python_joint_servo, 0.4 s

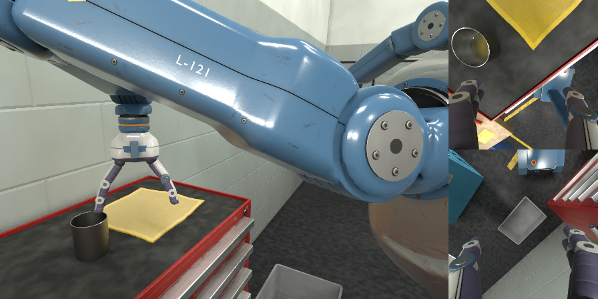R joints 130 0 67 0 -62 -90, 660 -225 155, 0 0 -100, 0 100 0, 126, tips 0 -75 146, 12 74 147, -12 74 147. L joints 172 65 111 111 75 -71, 434 444 143, -5 1 -100, -1 -100 -1, 126, tips 0 75 145, 12 -74 147, -12 -74 147. Torso joints 832. Camera -124 415 389, 93 -26 -24, -27 -96 1
right.servo_j([2.268, 0.000, 1.164, -0.001, -1.084, -1.569])
right.gripper.move(0.126)
right.move_thumb(0.000, -0.075, 0.146)
right.move_index(0.012, 0.074, 0.147)
right.move_middle(-0.012, 0.074, 0.147)
left.servo_j([2.995, 1.128, 1.930, 1.935, 1.310, -1.239])
left.gripper.move(0.126)
left.move_thumb(0.000, 0.075, 0.145)
left.move_index(0.012, -0.074, 0.147)
left.move_middle(-0.012, -0.074, 0.147)
torso.move(0.832)

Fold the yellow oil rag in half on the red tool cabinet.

right.servo_j([2.260, -0.001, 1.156, 0.040, -1.094, -1.543])
right.gripper.move(0.108)
right.move_thumb(0.000, -0.063, 0.146)
right.move_index(0.012, 0.062, 0.147)
right.move_middle(-0.012, 0.062, 0.147)
left.servo_j([2.960, 1.072, 1.941, 1.920, 1.239, -1.214])
left.gripper.move(0.109)
left.move_thumb(0.000, 0.063, 0.145)
left.move_index(0.012, -0.062, 0.147)
left.move_middle(-0.012, -0.062, 0.147)
